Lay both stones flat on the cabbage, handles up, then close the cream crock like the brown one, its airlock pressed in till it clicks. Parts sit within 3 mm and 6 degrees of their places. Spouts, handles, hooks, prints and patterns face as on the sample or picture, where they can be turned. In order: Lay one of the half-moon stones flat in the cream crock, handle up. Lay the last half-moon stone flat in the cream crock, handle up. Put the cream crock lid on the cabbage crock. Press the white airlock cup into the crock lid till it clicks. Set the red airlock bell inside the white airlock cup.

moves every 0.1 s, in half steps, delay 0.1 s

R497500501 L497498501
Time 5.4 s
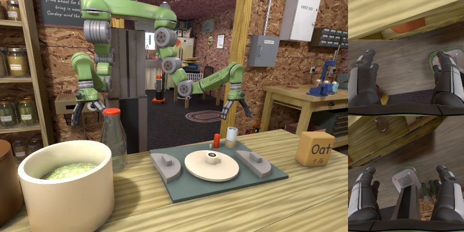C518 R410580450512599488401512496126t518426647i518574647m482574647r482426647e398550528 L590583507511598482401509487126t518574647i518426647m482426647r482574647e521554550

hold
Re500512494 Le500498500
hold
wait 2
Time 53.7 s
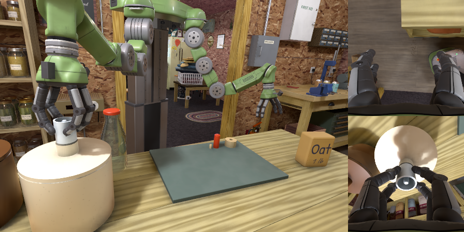C518 R441543344498599485599500489020t519483645i518519646m482517646r482484646e450508426 L646583527515598486408509461126t518574647i518426647m482426647r482574647e568555551

R499532502t499526486i501462478m501464479r501537478
R499536502t499527486i501460477m501462478r501538477
R499536502t499526487i500461478m500461477r500538476
R499534502
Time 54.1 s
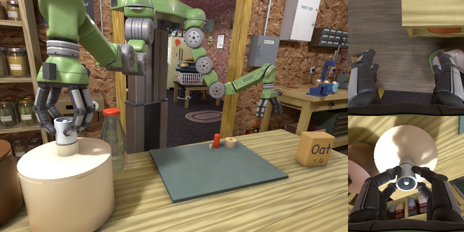C518 R441544345498599484599500489019t520484645i518519645m482517645r482485645e450509426 L646583528515598485408508461126t518574647i518426647m482426647r482574647e568555551

R499518502
R499504502
R499502502
hold
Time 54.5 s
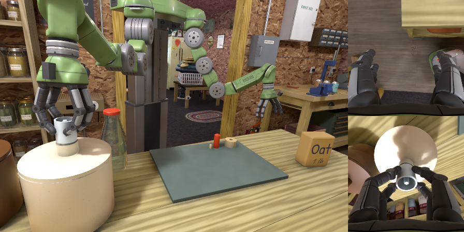C518 R441544345498599485599500489019t520484645i518519646m482517645r482485645e450508426 L646584527515598486408508461126t518574647i518426647m482426647r482574647e568555551

hold
R499504504
hold
R499512504
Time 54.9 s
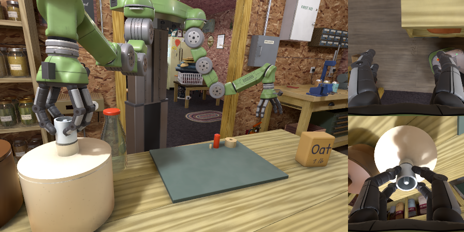C518 R441543345498599485599500489019t520484645i518519646m482517645r482485645e450508426 L646583527515598486408509461126t518574647i518426647m482426647r482574647e568555551

R499520504
R499530504
R499538502
R499546502502500501500
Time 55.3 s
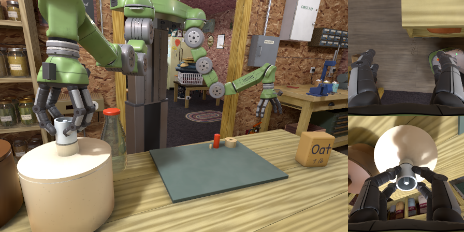C518 R441544345498599484599500489019t520484645i518519645m482517645r482485645e450509426 L646583528515598486408508461126t518574647i518426647m482426647r482574647e568555551

R499552502
R499552502
R499548504
R499526504
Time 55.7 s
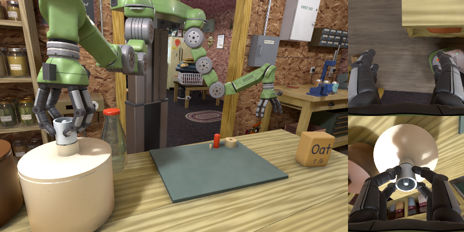C518 R441544344498599483599500490019t520484644i518520645m482516645r482485645e450510426 L646583528515598485408508461126t518574647i518426647m482426647r482574647e568555551

R499504502
R499498502
hold
hold
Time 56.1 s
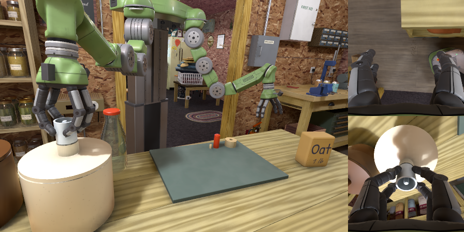C518 R441544344498599486599500490019t520484644i518520646m482516645r482485645e450508426 L646583527515598486408509461126t518574647i518426647m482426647r482574647e568555551

hold
R498496506
R497494503t499519491i500469485m500470485r500530484
Rt499507497i500488496m500489496r500511496
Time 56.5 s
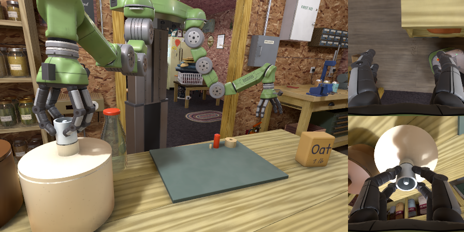C518 R441544345498599485599500489019t520484644i518520646m482516645r482485645e450509426 L646583527515598486408509461126t518574647i518426647m482426647r482574647e568555551

Rt500499500i500501500m500500501r500499500
Rt500499500m500501500r500499500
Rt500498500i500502500m500501500r500499500
Rt500498500i500502500m500501499r500499499
Rt499494500i500506500m500506499r500493499
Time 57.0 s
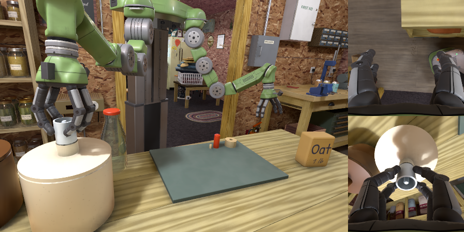C518 R441544344498599485599500489025t521481645i518522646m482519646r482482646e450508426 L646583527515598486408509461126t518574647i518426647m482426647r482574647e568555551

Rt499491501i500507500m500508500r500490500
Rt498493501i500507500m500509500r500490500
Ri500502500m500505501r500495501
R499496502t499499501i500499501m500501501
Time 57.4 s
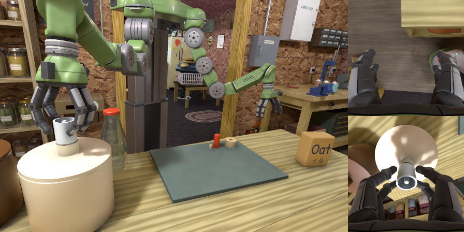C518 R440543344498599485599500489040t519473646i518529646m482527646r482473646e450508426 L646583527515598486408509461126t518574647i518426647m482426647r482574647e568555551

R499482502
R499466504t500501500m500498500r500502500
R501442504i500497499m500497499r500503499
R505430510t500508498i500489497m500489497r500511497
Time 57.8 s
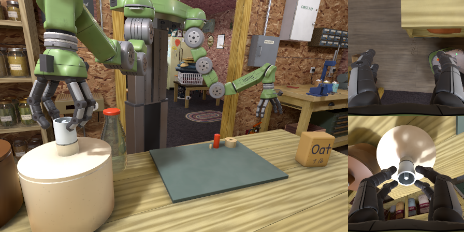C518 R440539344498599485599500489039t519473646i518528647m482527647r482473646e450506425 L646583527515598486408509461126t518574647i518426647m482426647r482574647e568555551

R529440526498498499500t500501500i500496499m500497500r500502500
R554464547498494499500t500506499i500490498m500491498r500509498
R576490563496488499500t500497502i500504502m500505502r500496502e537516556
R587506570494484500500t500498501e538530571
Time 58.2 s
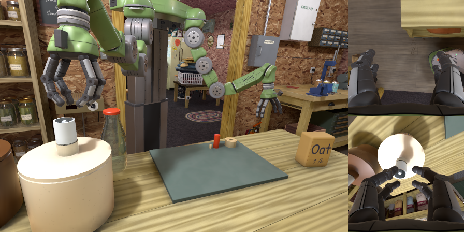C518 R448529350499599483600500492026t519478646i518520645m482520645r482480645e452501429 L645583527515598486408509461126t518574647i518426647m482426647r482574647e568555551

R589520575492478499500e537540581
R589524575490472499500i500503500e532552576 Le503500499
R586526572490470499500m500501500e529566566 Le503498499
R586528572490470499500r500499500e527572559 Le501498498
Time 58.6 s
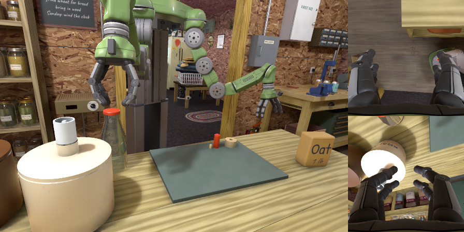C518 R466532365502597476600500509034t519475647i518525647m482525647r482475647e459509445 L646583527515598486408509461126t518574647i518426647m482426647r482574647e568555551

R586532572492470499500e525562561
R588532573494470500500e524558556 Le503502499
R588532573496470501500
R586532572497470501500
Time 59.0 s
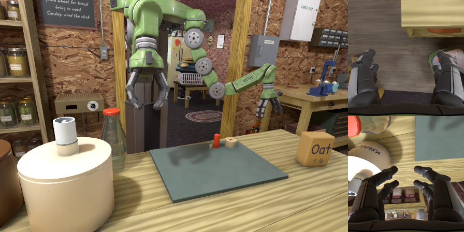C518 R484538380507595470596502529034t519475647i518525646m482526647r482475647e464523458 L646583527515598486408509461126t518574647i518426647m482426647r482574647e568556551

R586536572500468500500
R587534570502468501500
R585534568504470499500
R585534569504470499500
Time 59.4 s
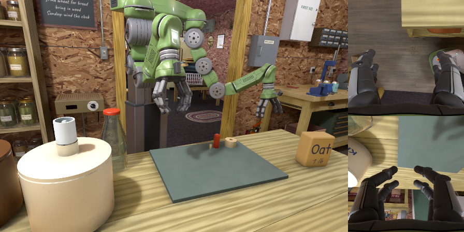C518 R502545394512595471587503549034t519475647i518525646m482526647r482475647e467530468 L646583527515598486408509461126t518574647i518426647m482426647r482574647e568555551

R583534569505470497500
R583534567505468497500e509512524
R583536567505468497500e510512520
R581536568505470497500e514520515 Le503498499
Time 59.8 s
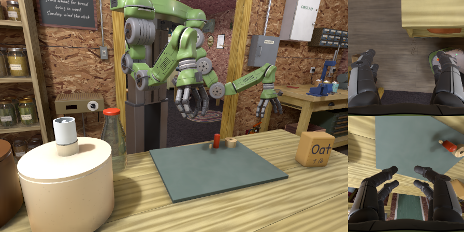C518 R521552408518596478574501567034t519475647i518525646m482526647r482475647e469534473 L646583527515598486408509461126t518574647i518426647m482426647r482574647e568555551

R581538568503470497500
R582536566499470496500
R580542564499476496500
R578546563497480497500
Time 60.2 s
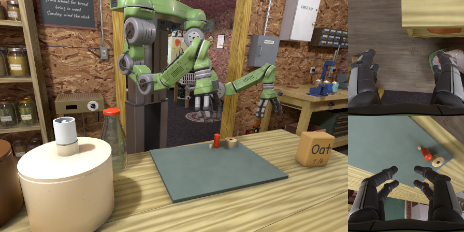C518 R538560423524596483559500581034t519475647i518525646m482526647r482475647e472539477 L646583527515598486408509461126t518574647i518426647m482426647r482574647e568555551

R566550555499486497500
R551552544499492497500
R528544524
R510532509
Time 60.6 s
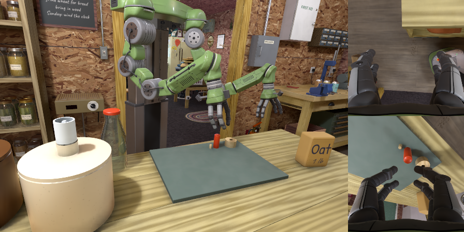C518 R551571434526595484551501586034t519475647i518525646m482526647r482475647e476545479 L646583527515598486408508461126t518574647i518426647m482426647r482574647e568555551

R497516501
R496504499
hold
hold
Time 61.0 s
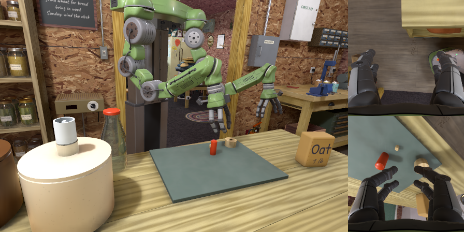C518 R552574434526595484551500586034t519475647i518525646m482526647r482475647e475547480 L646583527515598486408509461126t518574647i518426647m482426647r482574647e568555551

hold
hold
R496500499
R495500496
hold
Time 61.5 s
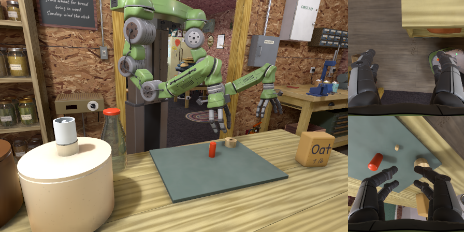C518 R552574434526595484552500586034t519475647i518525646m482526647r482475647e475547480 L646583527515598486408508461126t518574647i518426647m482426647r482574647e568555551

hold
hold
R491492489
R484484472500504500500
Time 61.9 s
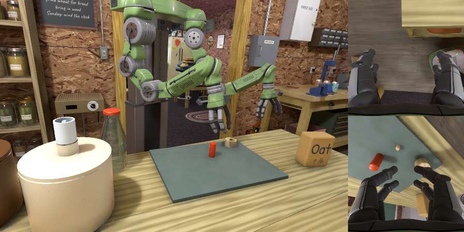C518 R552574433526595484551500586034t519475647i518525646m482526647r482475647e475547480 L646583527515598486408508461126t518574647i518426647m482426647r482574647e568555551

R474478445501514498500
R463478425499524497500
R461490420498526499500
R466506430500522500500
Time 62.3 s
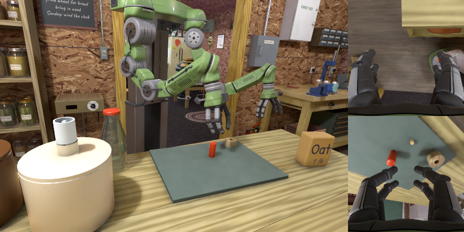C518 R546570421525595481561500579034t519475647i518525646m482526647r482475647e476545476 L646583527515598486408508461126t518574647i518426647m482426647r482574647e568555551

R479518455500514500500
R489520482
R494514498
hold
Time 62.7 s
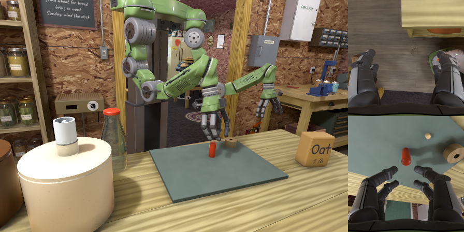C518 R543574413523595479567500574034t519475647i518525646m482526647r482475647e476546473 L646583527515598486408508461126t518574647i518426647m482426647r482574647e568555551

hold
R497500501
hold
hold
R499510502
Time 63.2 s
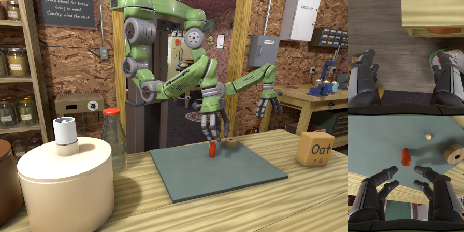C518 R543574413523595479567500574034t519475647i518525646m482526647r482475647e476547473 L646583527515598486408508461126t518574647i518426647m482426647r482574647e568555551

R499522504
R499530504
R497530501t500503500i500498500m500497500r500503500
R498524499t500505500i500495500m500495500r500505500
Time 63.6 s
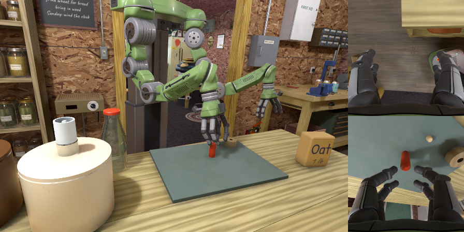C518 R543579413523595479567500574034t519475647i518525646m482526647r482475647e475548474 L646583527515598486408508461126t518574647i518426647m482426647r482574647e568555551

R498514499t500505500m500495500r500505500
Rt500505500i500496500m500495500r500505500
R497500501t500505500i500495500m500495500r500505500
Rm500495500
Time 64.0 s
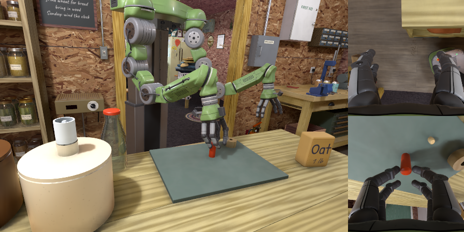C518 R543582413523595479567500574023t519481647i518521646m482520647r482480647e475549475 L646583527515598486408508461126t518574647i518426647m482426647r482574647e568555551

Rt500502499i500497499m500496499r500504499
Rt500506498i500491497m500492497r500509497
Rt500510495i500485494m500487494r500514494
Rt500510496
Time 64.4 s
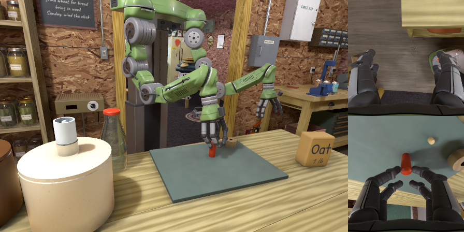C518 R543582413523595479567500574020t519483647i518519646m482513645r482487645e474549475 L646583527515598486408508461126t518574647i518426647m482426647r482574647e568555551

Ri500487495m500493497r500506497
Rm500498500
Rt500508497
R497496501
R497484501
R496466499i500488496m500499499r500501500
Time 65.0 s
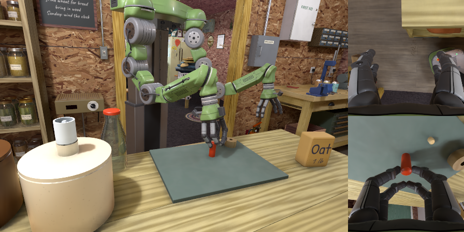C518 R543581413523595479567500574019t519483646i518518646m482507643r482493642e474549475 L646583527515598486408508461126t518574647i518426647m482426647r482574647e568555551

R491442495i500489496
R480424489e509464484 Le501498498
R460418474500506500500r500501500e502460480
R437424461500510500500t500507497e496460480 Le500496500
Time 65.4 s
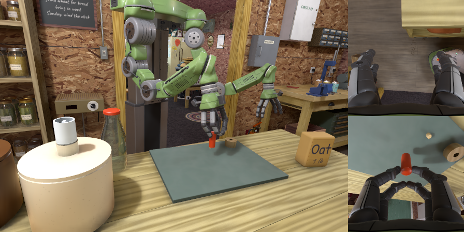C518 R541569412524595478568500574019t519483646i518518646m482507643r482493643e476545473 L646584527515598486408508461126t518574647i518426647m482426647r482574647e568555551

R424430450500516500500
R419438446499520502500
R419442444499524502500
R417444444499526502500t500509497i500487496m500497499r500503499
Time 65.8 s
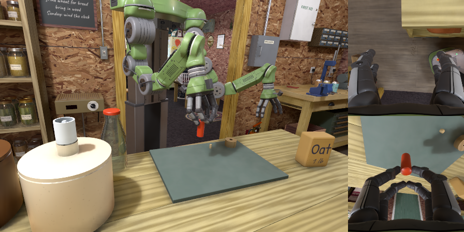C518 R525555401521595475576500565019t519483646i518518646m482507642r482493643e474538469 L646583527515598486408508461126t518574647i518426647m482426647r482574647e568555551

R417446444499528502500t500511496i500485495m500495498r500505498
R415446443499528502500
R415448443500526500500m500496499r500504498
R415450445500526500500t500510497i500486495m500497499r500503499
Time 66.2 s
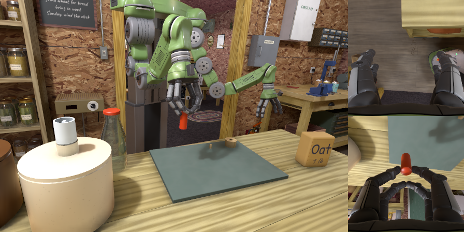C518 R509544389515595472587500549019t519483646i518518646m482507642r482494643e472530463 L646583527515598486408508461126t518574647i518426647m482426647r482574647e568555551

R415450445498526499500t500509497i500487496m500498500r500502499
R415450443497526501500i500488496r500501499
R415452443497526501500t500508498i500489497m500500501r500499500
R414454443500528500500t500507498i500490497m500501500
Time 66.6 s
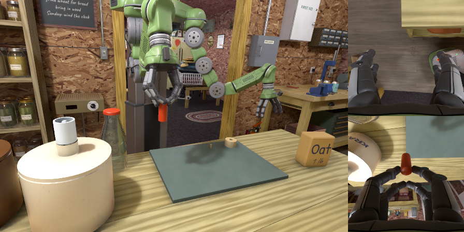C518 R491533376510595469595500532019t519483646i518518646m482507643r482493643e468522455 L646583527515598486408508461126t518574647i518426647m482426647r482574647e568555551

R414454443500526500500t500506498i500491498m500502501r500498501
R412454442498526499500t500505498i500493498m500504501r500497501
R414456443498526499500t500503499i500495499m500505502r500496502
R414458443498526499500i500496499m500505502r500495502e472448455 Le501502498
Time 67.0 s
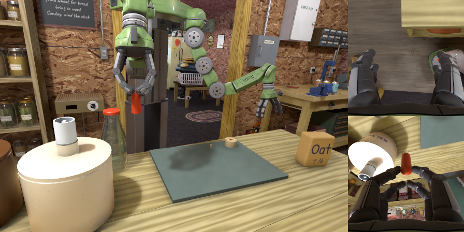C518 R473524364505595468599499514020t519483647i518519647m482509644r482491644e464514445 L646583527515598486408508461126t518574647i518426647m482426647r482574647e568555551

R412460442500526500500t500503499e471440459 Le503502499
R410464441500526500500i500495498m500502500e470448450
R410470439499522502500e468462443
R412482440497518501500i500494498m500500499r500501500e465472445
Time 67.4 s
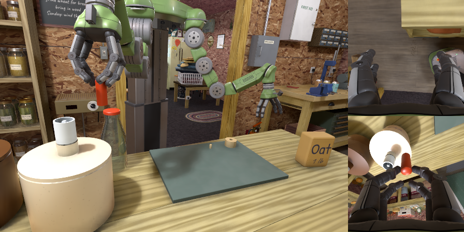C518 R455517351499595469600499495020t519483647i518519647m482513645r482487645e457502435 L646583527515598486408509461126t518574647i518426647m482426647r482574647e568555551

R422504448497512501500t500505498i500493498m500498499r500502499e468488456
R439524461498508499500t500506498i500491497m500496499r500504498e474504470
R467532479t500507498i500490497m500495499r500505498
R489528494i500489497m500495499
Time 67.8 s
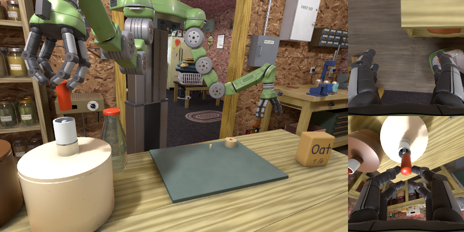C518 R440519340497595470599499487020t519483647i518519646m482511644r482489644e450498426 L645583527515598486408509461126t518574647i518426647m482426647r482574647e568555551

R499516502m500497499
Ri500491497m500501500r500500501
Rt500505498i500493498m500503501r500497501
Rt500504499i500495499m500505502r500496502
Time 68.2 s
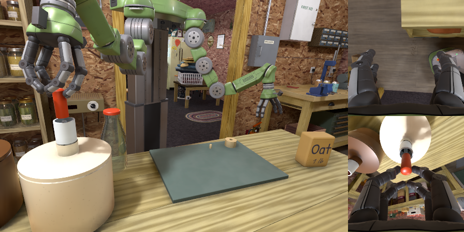C518 R440522340497595469599499487019t519483647i518519647m482508644r482492644e449501426 L646583527515598486408509461126t518574647i518426647m482426647r482574647e568555551

Rt500503499i500496499m500505502r500496502
Ri500497499r500496501
R501498504t500502499m500503501
Ri500497499r500497500
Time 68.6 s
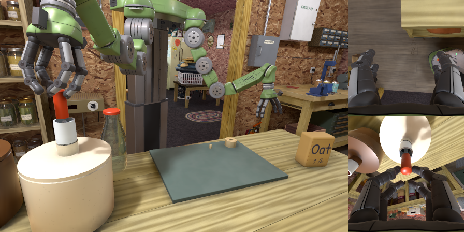C518 R440522340497595469599499487021t519483647i518519647m482513646r482487646e450501426 L646583527515598486408509461126t518574647i518426647m482426647r482574647e568555551

hold
R501496504t500504498i500494498m500499499r500501499
Rt500506498i500491497m500496498r500505499
Rt500507498i500490497m500494498r500507498
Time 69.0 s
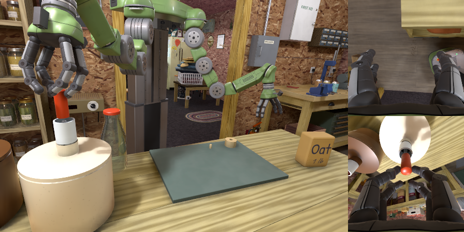C518 R440522340497595469599499487020t519483647i518519647m482514646r482486645e450501426 L646583527515598486408509461126t518574647i518426647m482426647r482574647e568555551

R499500504t500509497i500487495m500492497r500509497
R500504506r500506498
R500514506497500501500t500507497i500489496m500498499r500501499
R500528506t500505498i500492498m500502501r500497501
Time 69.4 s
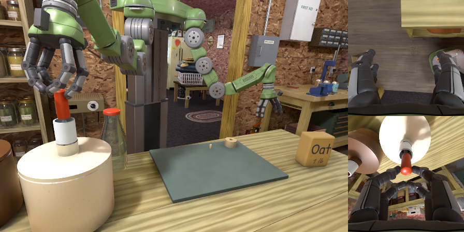C518 R440522340497595469599499487019t519483647i518518646m482507643r482493643e450502426 L646583527515598486408509461126t518574647i518426647m482426647r482574647e568555551

R501542504t500504499i500494499m500504502r500495502
R499544504i500495499m500505502
R499538502
R499524502t500504499r500498501
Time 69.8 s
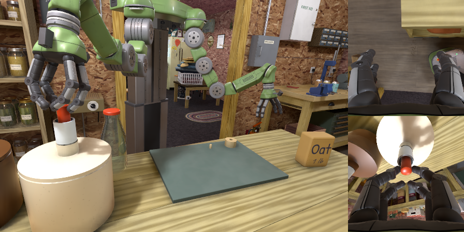C518 R440531341496595468599500487020t519483647i518519647m482511645r482489645e450508428 L646583527515598486408509461126t518574647i518426647m482426647r482574647e568555551

R499510504t500503499i500496499m500502501r500498501
R499502504m500502501r500497501
Rt500502499i500497499m500503501
Rr500498500
